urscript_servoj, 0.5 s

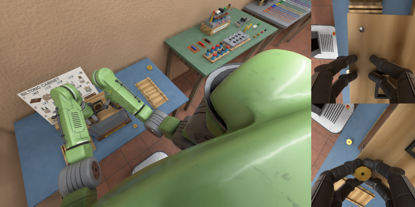R joints -20 7 32 77 109 160 90, 495 -43 1013, -1 0 -100, 77 63 -1, 0, tips 19 -9 146, 18 7 146, -18 7 145, -18 -6 145. L joints -11 -14 73 47 130 134 -38, 499 116 1014, 0 0 -100, 100 2 0, 21, tips 19 19 146, 18 -18 146, -18 -19 147, -18 19 146. Torso joints 846. Base. Camera 83 -36 1675, 40 -26 -88, -56 -83 0
servoj([-0.3561, 0.1269, 0.5632, 1.3460, 1.9075, 2.7941, 1.5765]) # right
rq_move(255) # right
set_thumb([0.019, -0.009, 0.146]) # right
set_index([0.018, 0.007, 0.146]) # right
set_middle([-0.018, 0.007, 0.145]) # right
set_ring([-0.018, -0.006, 0.145]) # right
servoj([-0.1914, -0.2388, 1.2735, 0.8184, 2.2694, 2.3464, -0.6619]) # left
rq_move(213) # left
set_thumb([0.019, 0.019, 0.146]) # left
set_index([0.018, -0.018, 0.146]) # left
set_middle([-0.018, -0.019, 0.147]) # left
set_ring([-0.018, 0.019, 0.146]) # left
set_torso([0.846])
set_base([0.000, 0.000, 0.0000])

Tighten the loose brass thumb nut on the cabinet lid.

servoj([-0.3557, 0.0741, 0.6804, 1.2681, 1.9615, 2.7344, 1.1531]) # right
rq_move(211) # right
set_thumb([0.019, -0.019, 0.147]) # right
set_index([0.018, 0.020, 0.147]) # right
set_middle([-0.018, 0.019, 0.146]) # right
set_ring([-0.018, -0.020, 0.147]) # right
servoj([-0.1933, -0.2386, 1.2408, 0.8285, 2.2879, 2.3142, -0.6357]) # left
rq_move(198) # left
set_index([0.018, -0.026, 0.149]) # left
set_middle([-0.018, -0.018, 0.148]) # left
set_ring([-0.018, 0.020, 0.147]) # left
